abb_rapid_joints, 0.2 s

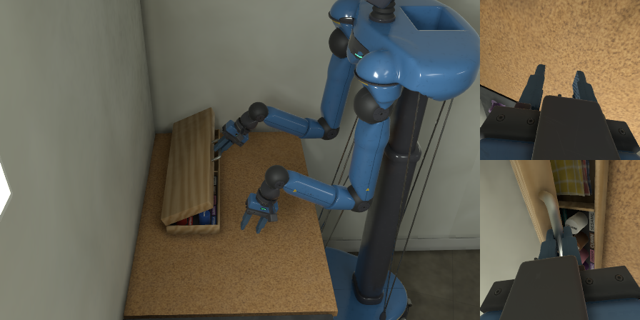R joints -15 -2 121 -10 -79 103, 539 -132 971, 67 0 -74, -74 0 -67, 12. L joints 10 -7 129 3 -102 -99, 432 266 936, 34 0 -94, -94 -1 -34, 44. Torso joints 711. Base. Camera 514 1512 2154, -3 -80 -60, -100 3 1
T_ROB_R: MoveAbsJ [-15.2,-1.6,121.4,-10.4,-78.9,103.2], vmax, fine, tool0;
T_ROB_R: g_MoveTo 11.8;
T_ROB_L: MoveAbsJ [10.2,-7.3,129.0,3.4,-102.0,-98.6], vmax, fine, tool0;
T_ROB_L: g_MoveTo 44.2;
Set_torso [710.6];
Set_base [0.0,0.0,0.0];

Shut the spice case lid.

T_ROB_R: MoveAbsJ [-15.5,-4.7,120.5,-10.7,-75.0,104.4], vmax, fine, tool0;
T_ROB_R: g_MoveTo 9.1;
T_ROB_L: MoveAbsJ [10.1,-7.3,129.1,3.4,-102.0,-98.5], vmax, fine, tool0;
